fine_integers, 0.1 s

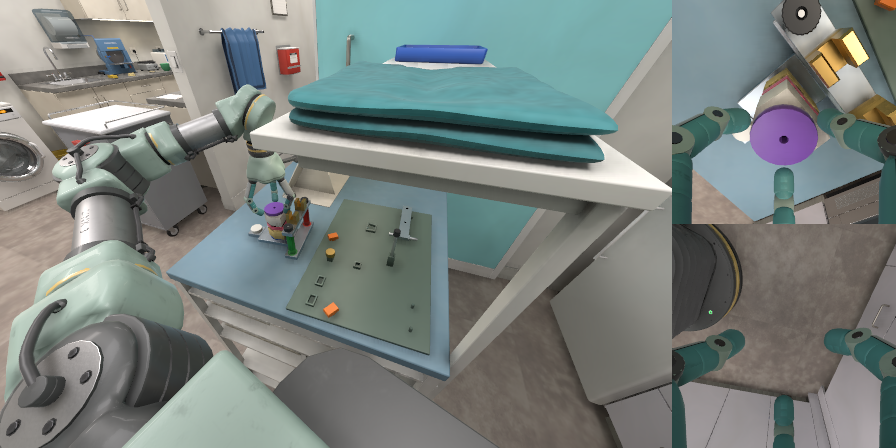R 233 -440 57, 0 0 -100, -3 -100 0, 70, tips 0 -43 147, 38 22 147, -37 21 147. L 416 474 119, 0 0 -100, 21 -98 0, 60, tips 0 38 146, 33 -19 147, -33 -19 146. Base. Head 34 40. Camera 93 48 481, 63 43 -65, 56 -83 0
23343,-44010,5667,31380,-528,-24,7045,0,-4286,14658,3784,2207,14694,-3727,2147,14674,41603,47385,11932,-31235,-3248,23,5999,0,3796,14640,3291,-1917,14657,-3285,-1899,14621,0,0,0,5989,6994

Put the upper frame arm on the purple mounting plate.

23334,-43999,5674,31394,-527,-30,7038,0,-4299,14658,3732,2179,14630,-3728,2158,14680,42874,45505,14948,-31333,-4516,-97,6316,0,3987,14640,3381,-2010,14657,-3381,-1952,14620,3,2,-1,5983,6995
